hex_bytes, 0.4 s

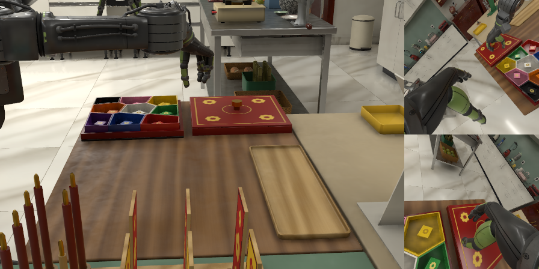R -25 387 1401, 0 100 -1, 66 1 75, 50, tips 15 14 125, 24 78 126, 6 79 126, -10 40 66, -22 39 60. L -264 220 1590, 0 100 0, -100 0 4, 96, tips 15 12 123, 21 -106 124, 4 -106 125, -13 -107 122, -28 -104 102. Base. Camera 495, 0 37 93, 100 1 0

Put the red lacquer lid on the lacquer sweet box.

3D4AA18A980D7FB829839800800800800800800800800800800800800800800800800800800800800800000800800800800800800800800800800800800800800800800800800
